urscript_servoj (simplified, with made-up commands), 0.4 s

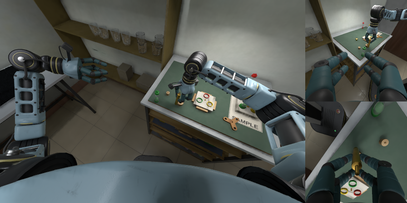R joints 66 39 -70 104 -107 99 -136, 459 -134 87, 0 0 -100, 95 30 0, 9, tips 19 -12 129, 19 13 130, -19 5 127, -19 -5 127. L joints 12 42 17 112 -77 88 -133, 458 240 249, 31 -86 -41, -93 -36 5, 39, tips 19 28 131, 19 -27 131, -19 -27 131, -19 27 131. Torso joints 726. Base. Camera 124 5 552, 54 3 -84, 6 -100 0
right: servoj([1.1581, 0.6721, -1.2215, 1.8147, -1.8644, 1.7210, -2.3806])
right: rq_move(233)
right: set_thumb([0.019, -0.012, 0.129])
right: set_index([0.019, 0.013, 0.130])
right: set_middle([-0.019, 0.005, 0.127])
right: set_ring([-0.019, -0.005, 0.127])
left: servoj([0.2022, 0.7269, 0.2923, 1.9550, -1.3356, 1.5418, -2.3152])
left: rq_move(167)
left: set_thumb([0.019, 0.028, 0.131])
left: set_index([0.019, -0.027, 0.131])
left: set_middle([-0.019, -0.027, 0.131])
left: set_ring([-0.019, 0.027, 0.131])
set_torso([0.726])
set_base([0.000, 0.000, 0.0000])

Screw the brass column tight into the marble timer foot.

right: servoj([1.2737, 0.7244, -1.1889, 1.8322, -1.7432, 1.7967, -2.4076])
right: rq_move(255)
right: set_thumb([0.019, 0.015, 0.113])
right: set_index([0.019, -0.027, 0.100])
right: set_middle([-0.019, -0.027, 0.102])
right: set_ring([-0.019, 0.027, 0.102])
left: servoj([0.1995, 0.7257, 0.2929, 1.9561, -1.3367, 1.5412, -2.3168])
left: rq_move(168)
set_torso([0.727])
set_base([0.000, 0.000, 0.0003])
